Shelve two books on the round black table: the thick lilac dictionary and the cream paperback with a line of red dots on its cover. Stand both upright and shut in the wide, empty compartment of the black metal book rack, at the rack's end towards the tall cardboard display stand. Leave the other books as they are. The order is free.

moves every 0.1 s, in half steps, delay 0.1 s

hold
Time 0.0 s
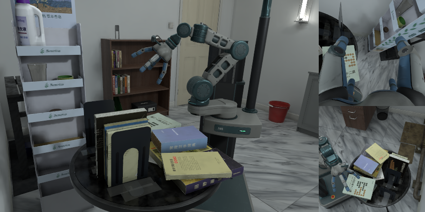C518 R483549545432573505517509598160t500407658i593500658m500593658r407500658e595523548

Ri503500499r497500499
Ri511500495r489500495
Ri518500490r482500490
Ri521500487r479500487
hold
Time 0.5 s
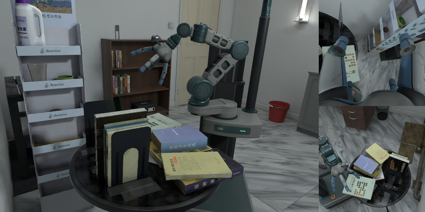C518 R483549545432573505517509598160t500407658i606500651m500593658r394500651e595523548

Ri512500491r488500491
Ri509500493r491500493
Ri507500494r493500494
hold
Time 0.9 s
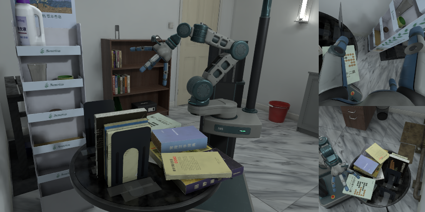C518 R483549545432573505517509598160t500407658i622500640m500593658r378500640e595523548

R500496500
R500484500e500484500
R500468500e500468500
R500456500e500456500
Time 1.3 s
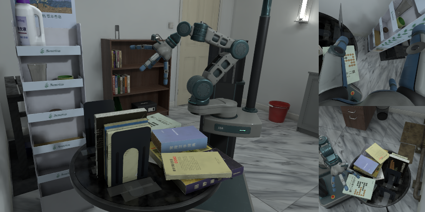C518 R483546545432573505517509598160t500407658i624500638m500593658r376500638e595521548

R500446500e498454498
R500450500e498454498
R500454500e500456500
R500456500e500456500
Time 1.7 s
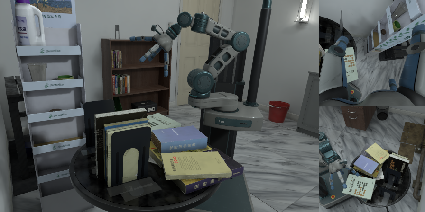C518 R483536545432573505517509598160t500407658i624500638m500593658r376500638e595512548

R500456500e500456500
R500458500e500458500
R500460500e500460500
R500460500e500460500
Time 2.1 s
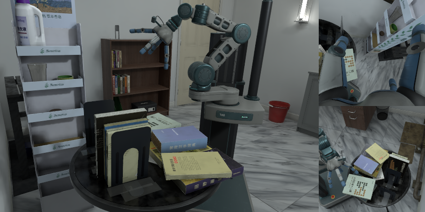C518 R483527545432573505517509598160t500407658i624500638m500593658r376500638e595503547

R500468500e502460502
R500482500e504472504
hold
hold
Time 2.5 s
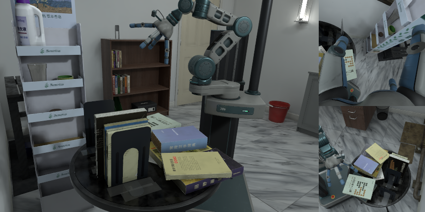C518 R483521545432573505517509598160t500407658i624500638m500593658r376500638e595495548

hold
hold
R504504496500500498500t500501500m500499500
R516528471501494492500t500505500m500495500
R530554444503488484500
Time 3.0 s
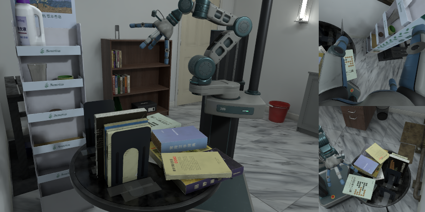C518 R483522544432573505517509598160t500407658i624500638m500593658r376500638e595495548

R540566431505486480500t500504500m500496500
R542570431505486478500t500501500m500499500
R539570429505486478500t500507502i498500502m500490503r502500502
R539570429505486478500t500502500i500500501m500498500r500500501
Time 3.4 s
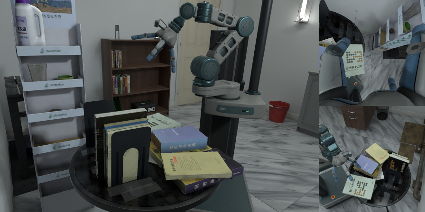C518 R491535531442581501508504600156t500412658i624500638m500588658r376500638e597495547

R541570429503486478500t500506501i498500502m500490502r502500502
R540570431503484478500t500513502i493500506m500480503r507500506
R540570431503484480500t500501500i500500499m500498500r500500499
R539570429503484480500t500494498i503500498m500509497r497500498
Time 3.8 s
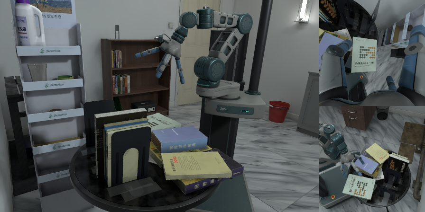C518 R499550517455589499499501600136t500421659i622500640m500576660r379500640e594491546

R539568429505486478500
R540568431505486478500
R539570429503486478500
R539570429501484480500t500499500
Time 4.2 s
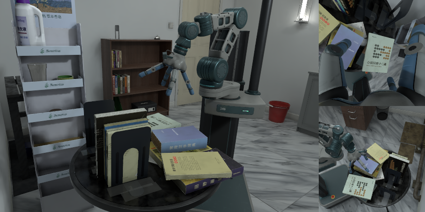C518 R508565502470595499488498599150t500415658i624500638m500584658r376500638e585485542

R539570429503484480500
R538570431503486478500
R534572438501486478500
R527574448501486480500
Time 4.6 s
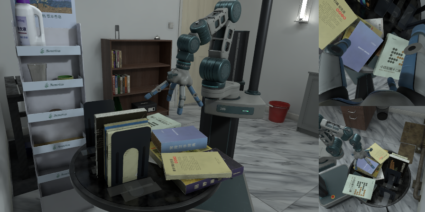C518 R517580487485599499478497597152t500414658i624500638m500585658r376500638e573479529

R520578463501486482500
R512576475501488484500
R503550490
hold
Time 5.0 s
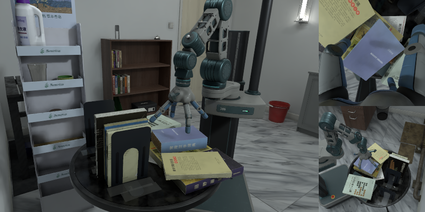C518 R522597479499600501468499595152t500414658i624500638m500585658r376500638e558479514

hold
hold
hold
hold
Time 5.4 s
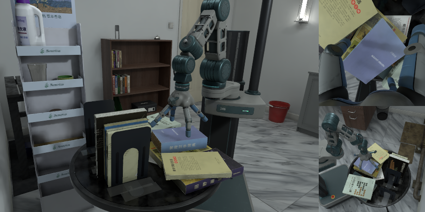C518 R522599478500600500468500595152t500414658i624500638m500585658r376500638e556479512

R498520500
R496540498
R496548498500498498500
R498540498
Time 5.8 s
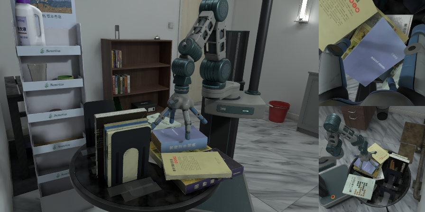C518 R522603478500600500468500595152t500414658i624500638m500585658r376500638e553480509

R500536500
R500534500
R500534500
R500530500
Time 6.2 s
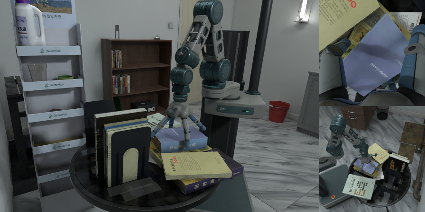C518 R521611478501600500467500594152t500414658i624500638m500585658r376500638e546483503

R500518500
Rr499500499
hold
Rt500506500m500494500r502500502
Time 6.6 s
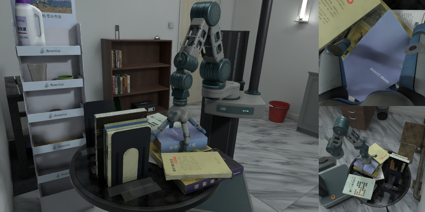C518 R521615478501600500467500594152t500414658i626500636m500585658r373500635e544485501

Rt500512500m500488500r503500503
Rt500511500m500488500
Rt500504500m500498500
Rt500508501i497500503m500486502r504500504
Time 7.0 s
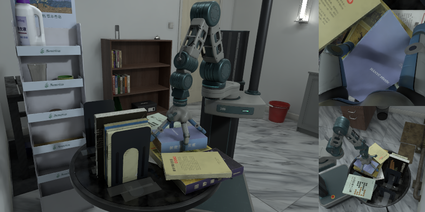C518 R521615478501600500467500594132t500425658i626500636m500576658r373500635e544485501

Rt500521501i494500505m500467500r507500506
Rt500533498i493500507m500449494r507500507
Rt500533498m500449493
Rt500534497m500448492
hold
Ri493500507r507500507
Rt500533498m500449493
Rt500532498m500451493
hold
R506492504t500531498m500452494
R513474509
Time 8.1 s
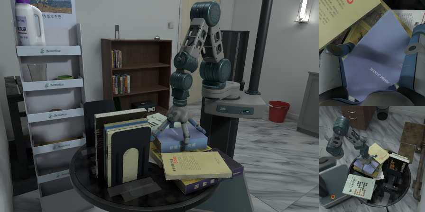C518 R521615478501600500467500594127t500427657i625500637m500573658r374500636e544485501

R519464513
R519468513t500530498m500453494
R517474509e535490514
R513476507e548496497
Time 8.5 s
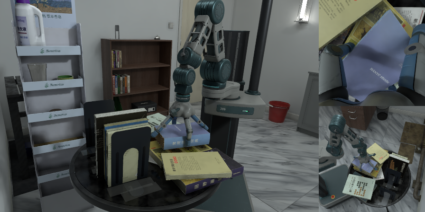C518 R525611480500600500467500594127t500427657i625500637m500573658r374500636e549482505

R519478513m500454494e561498490
R534484524e568498494
R540488531500496502500e568500499
R530490522500480502500e550502499
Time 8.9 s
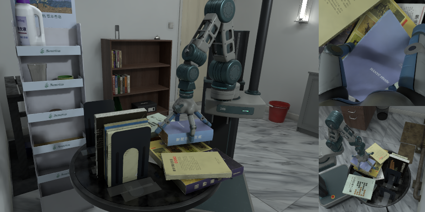C518 R529607483501600499467501594127t500427657i625500637m500573658r374500636e560481504

R511492507502460500500e528504494
R498494500502434500500e515508491
R498494502502414500500e516510493
R500494502500406500500e520510495
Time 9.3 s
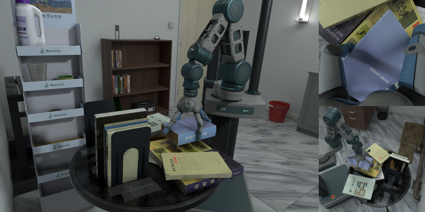C518 R532607486501600500441501581127t500427657i625500637m500573658r374500636e567481503

R500494500500406500500e520512495
R500494500500408502500
R500494500500408502500e510502499
R498494500500408500500e510504499
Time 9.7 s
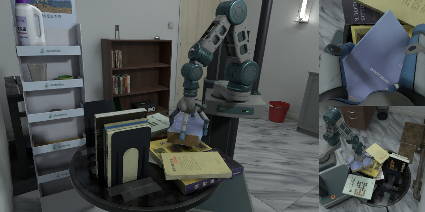C518 R533607486501600500403501524127t500427657i625500637m500573658r374500636e570483503

R500494500502408500500
R502492502502406502500
R498494502500406502500
R500494500500408500500
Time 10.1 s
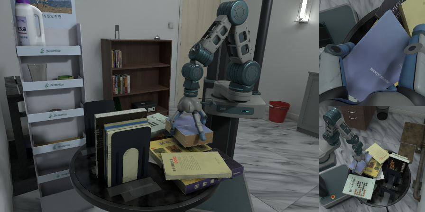C518 R533607486500600500410500456127t500427657i625500637m500573658r374500636e571483502

R500494500500408500500e502504500
R500494500502408500500
R502494500502408500500e506504498
R500494500500408500500
